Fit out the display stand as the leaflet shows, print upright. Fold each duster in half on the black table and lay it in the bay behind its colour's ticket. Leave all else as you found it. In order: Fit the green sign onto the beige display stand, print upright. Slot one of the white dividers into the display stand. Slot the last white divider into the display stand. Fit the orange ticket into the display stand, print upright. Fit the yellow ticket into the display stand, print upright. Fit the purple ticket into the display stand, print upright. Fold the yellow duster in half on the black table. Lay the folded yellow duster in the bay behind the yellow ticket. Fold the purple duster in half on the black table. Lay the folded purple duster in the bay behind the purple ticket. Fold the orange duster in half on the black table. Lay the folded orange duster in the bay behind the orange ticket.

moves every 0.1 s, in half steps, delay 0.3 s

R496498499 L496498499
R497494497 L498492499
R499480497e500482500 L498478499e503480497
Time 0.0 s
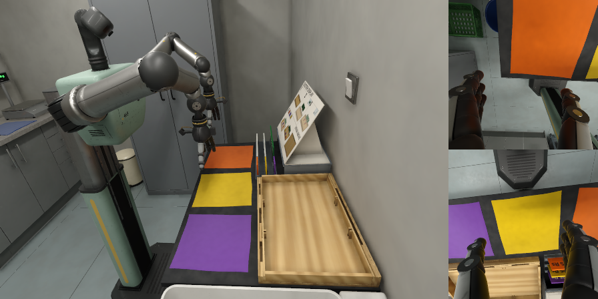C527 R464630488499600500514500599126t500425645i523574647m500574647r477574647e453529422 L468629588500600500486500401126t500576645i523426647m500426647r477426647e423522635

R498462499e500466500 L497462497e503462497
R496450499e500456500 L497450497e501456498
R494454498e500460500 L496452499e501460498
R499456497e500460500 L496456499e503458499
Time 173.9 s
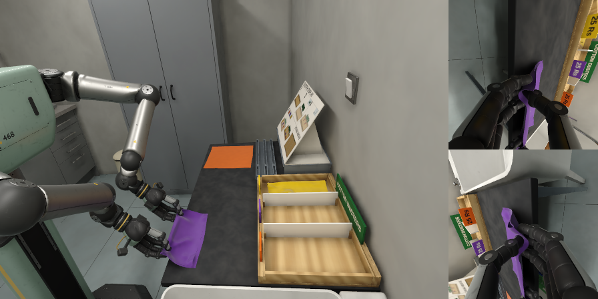C527 R430662403566575493426566510000t500493645i523500645m500510650r477498645e392568339 L436662444567574492574433490000t500507645i523505644m500490648r477502644e412562512

R486422510512520530500e530414511 L513424500516518525500
R486430521514524526500e528410523 L517432506515520523500
R485438531513528522500e527414531 L527440514515526518500
R485450541513532517500e526424546 L532452522517530512500
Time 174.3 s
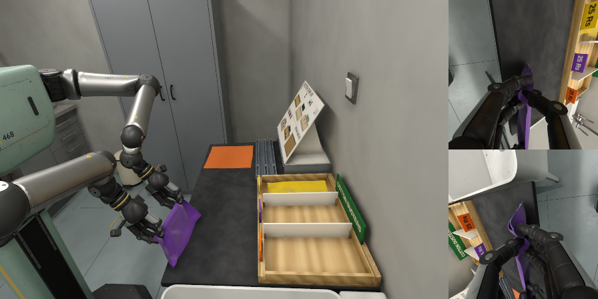C527 R428646404547588495415547524000t500494645i523499644m500510650r477498645e395556338 L439646443550586494583450475000t500506645i523506644m500490648r477502644e414550514

R490460550513534511500 L533460525516532508500
R492464552512534509500e517436557 L535464526515534505500
R491464554514534509500e513418562 L535464521515534505500e494476517
R493462555512536509500e508424560 L533464521514534507500
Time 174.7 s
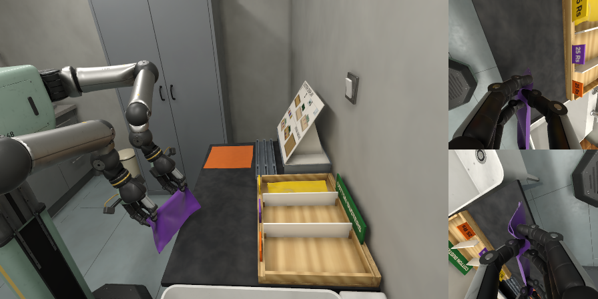C527 R425634411533594496417531547000t500494645i523498643m500510650r477498645e400541347 L444634447539592496581464453000t500506644i523506643m500489648r477502644e413540518

R493464555512536509500e503442561 L531464520514534507500
R497462556512536509500e499442561 L532460518513534505500
R497464556509534510500e498456559 L527464518513534505500
R497466554509534510500e498474546 L526466516511532506500
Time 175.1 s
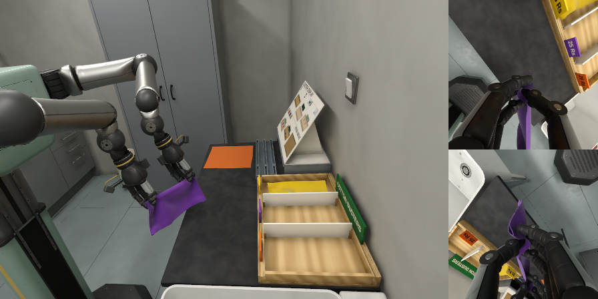C527 R424627423526596497431521570000t500494645i523498643m500510650r477498645e402525360 L452627452533594496567474431000t500506644i523506643m500489648r477503644e412534521

R499468551508532507500e496474547 L523468513511530506500
R501476539507524505500e495476538 L516476508509524505500
R499482527505516504500 L509482505506516502500
R498490512 L504488501502510501500
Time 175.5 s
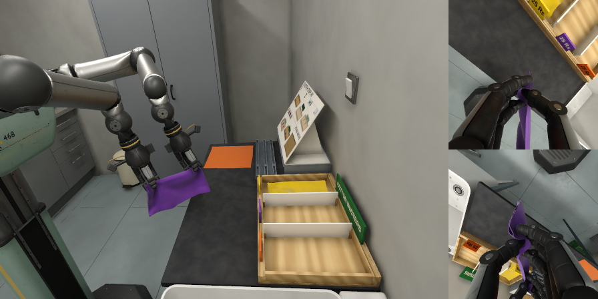C527 R424619435519598498451512587000t500495645i523498643m500510650r477498645e401517372 L459620455528596496548483414000t500506644i523506643m500489648r477503644e411528522

R497494503
R496498499
hold
hold
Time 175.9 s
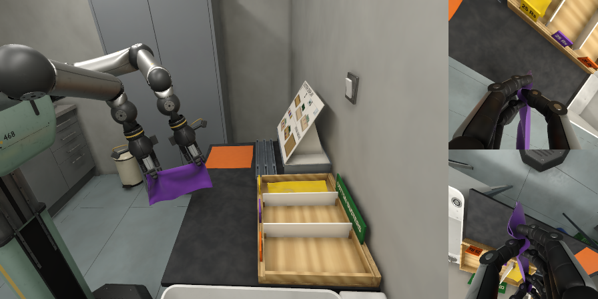C527 R424616440517599498460509591000t500495645i523498643m500510650r477498644e401515376 L461617457526597497539486409000t500506644i523506643m500489648r477503644e411527522

R497498497500502500500
hold
L497498497
hold
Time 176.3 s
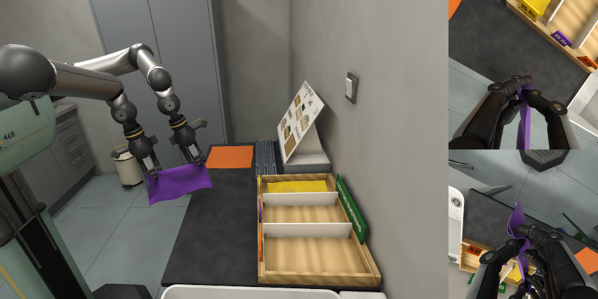C527 R424616440517599498460509591000t500495645i523498643m500510650r477498644e401515376 L461617457526597496539486409000t500506644i523506643m500489648r477503644e411527522

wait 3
B502501498
B507506494
L499500497 B514513487
B522519479
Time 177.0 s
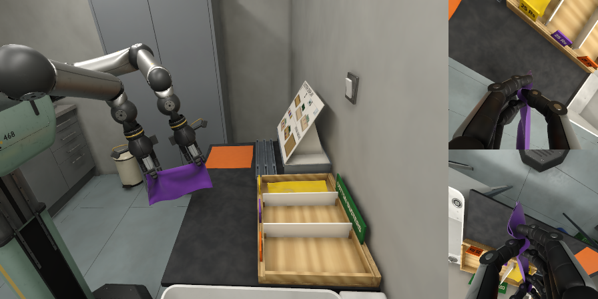C527 R424616440517599498461509592000t500495645i523498643m500510650r477498644e401515375 L461617457526597496539486409000t500506644i523506643m500489648r477503644e411527522

R505502504500500500500 B530524473
B536529468
B541534463
B545537459
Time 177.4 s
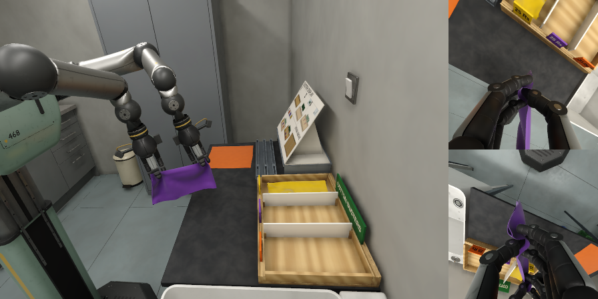C527 R432616440517599497465509593000t500495645i523498643m500510650r477498644e407515377 L469616454526596495534486407000t500506644i523506643m500489648r477503644e426527521

B549539455
B551541453
B552542452
B551541454
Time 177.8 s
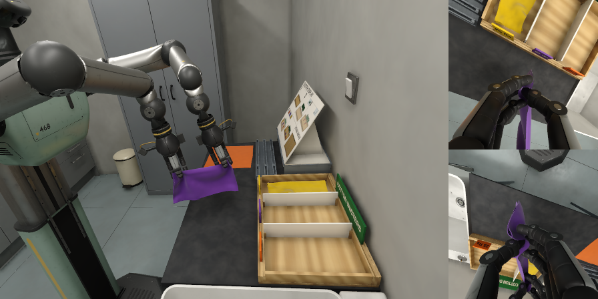C527 R453616438516599495476509597000t500495644i523498643m500511650r477498644e421515378 L491617448525597492523486404000t500505644i523506643m500489648r477503644e457527519

B552541453
B549539456
B544535460
B538531465
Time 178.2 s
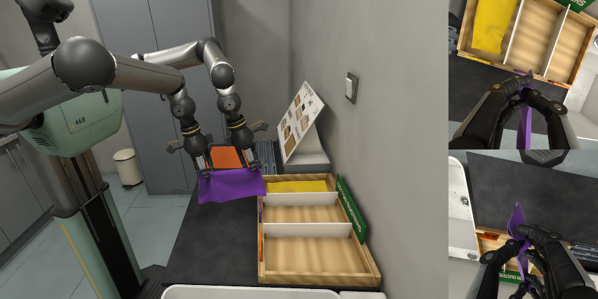C527 R476616432515599493490509599000t500495644i523498643m500511650r477498644e436515377 L516617436523597489509486401000t500505644i523506643m500489648r477503644e492527512

L490494498501500498500 B533527469
B526522475
B518515483
B511510490
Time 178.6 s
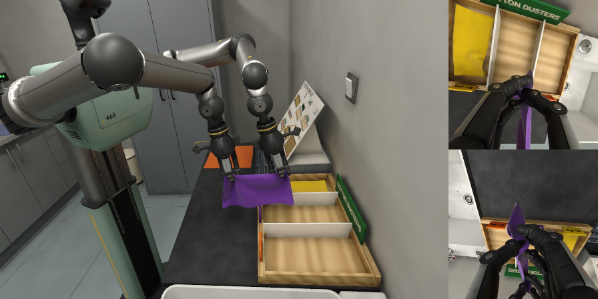C527 R495617424514599491502509600000t500495644i523498643m500511650r477498644e447515374 L535617424522597486498487401000t500505644i523506643m500489648r477503644e518527502

hold
hold
hold
hold
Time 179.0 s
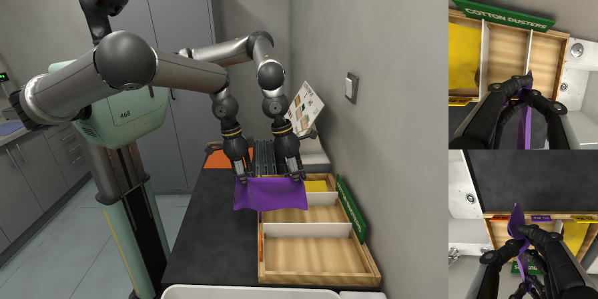C527 R502617421514599491506509599000t500495644i523498643m500511650r477498644e451515373 L542617418522597486493487401000t500505644i523506643m500489648r477503644e527527499

hold
hold
hold
hold
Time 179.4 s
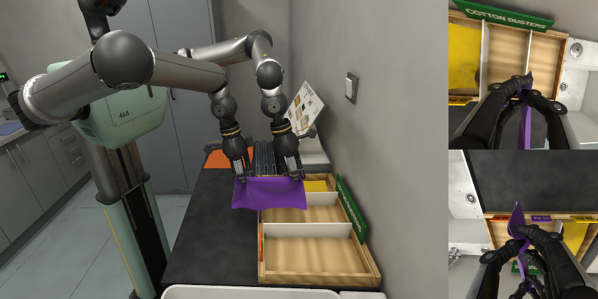C527 R501616421514599491506509599000t500495644i523498643m500511650r477498644e451515374 L541616419522596485493487401000t500505644i523506643m500489648r477503644e526527499

hold
hold
hold
hold
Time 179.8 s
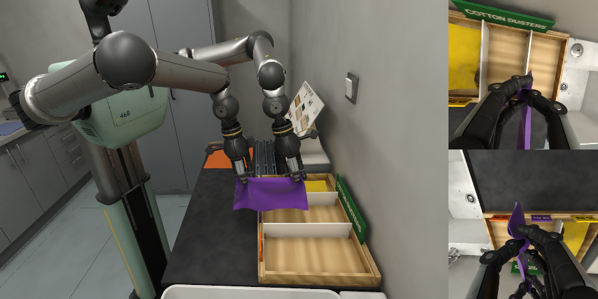C527 R502616421514599491506509599000t500495644i523498643m500511650r477498644e451515374 L541617419522597485493487401000t500505644i523506643m500489648r477503644e526527499

hold
hold
hold
R511500498501500498500 L512500496501500496500
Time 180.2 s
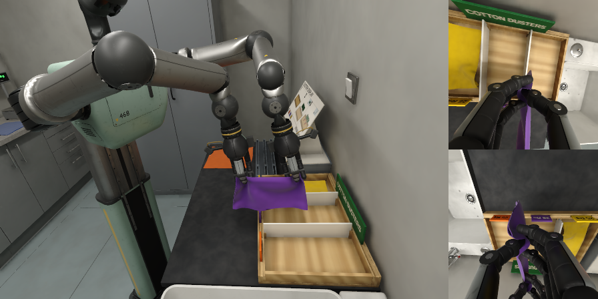C527 R502616421514599491506509599000t500495644i523498643m500511650r477498644e451515374 L541617419522597485493487401000t500505644i523506643m500489648r477503644e526527499

R531502496503502497500 L532502493504502495500
R551504493506504496500 L555504488507502492500
R570508489508504495500 L573506486510502489500
R581514487509504493500 L585512482511504487500
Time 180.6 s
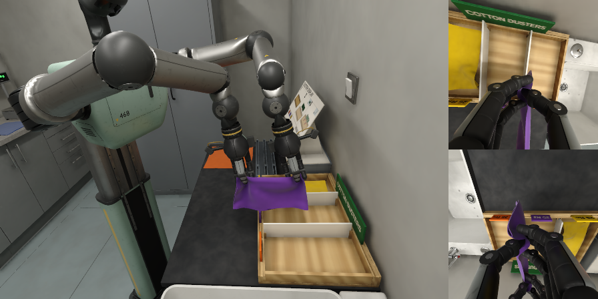C527 R504617421515598491506508599000t500495644i523498643m500511650r477498644e452516374 L544617418523596486493487401000t500505644i523506643m500489648r477503644e526527497

R581522487507504492500 L585522482510504484500
R566546488506504489500 L569546485507502486500
R544572490503502491500e516554514 L548570485507500488500
R524590492501502492500e513560511 L527586491503500491500
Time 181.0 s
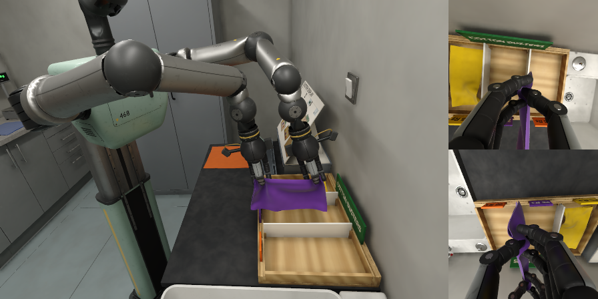C527 R517619419518598496509503600000t500495644i523498643m500511650r477498645e454520376 L558619415529595492490494401000t500505644i523506643m500489648r477503644e525528490

R511594500501502492500e510566508 L513590498503500492500
R504586523509502493500e507568505 L508584520511502493500
R501572543517502494500e505564504 L505568538517502494500
R499560549523504496500e497562497 L503556544523502496500
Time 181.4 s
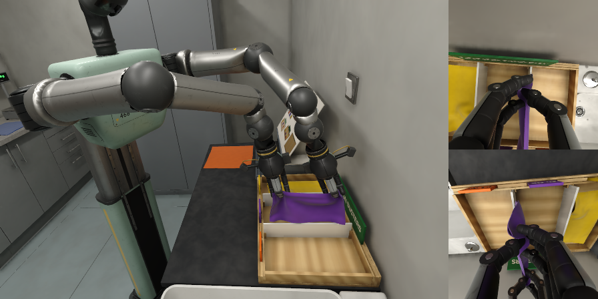C527 R530636417523597498512499599000t500495644i523498643m500511650r477499645e458534380 L570636413536593496489500401000t500505644i523506643m500489648r477502644e522540479

R498552546527502497500e493558491 L504550542525502496500
R496550541527502495500e488556485 L504548536527502497500
R495550538529502496500e487558489 L504548536529502498500e462562441
R496550539529502498500 L502548535529502498500e451572442
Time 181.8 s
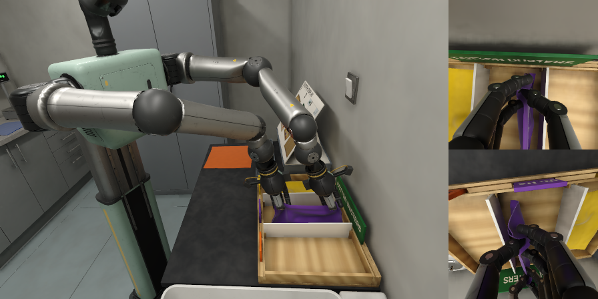C527 R531651426527596510513486598000t500495644i523498643m500511650r477499645e458547380 L572651420539592508487515402000t500505644i523506643m500489648r477502644e519548472

R496546535527502497500 L503542533525500496500e444576443
R493534530520502497500 L501530526518500496500e445568446
R493524519513502498500 L499520519514500497500e447556457
R491510512 L498506512e468534471
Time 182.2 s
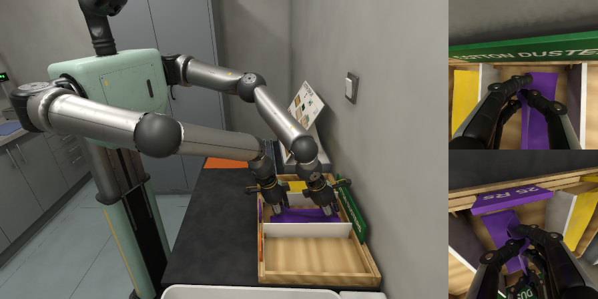C527 R532662435529591528514467593000t500495644i523498643m500511650r477499645e455558378 L574662428541588526486534407000t500505644i523506643m500489648r477501645e511561462

R492504505 Le483518488
R493500502502500501500
hold
R493500502 L497498503
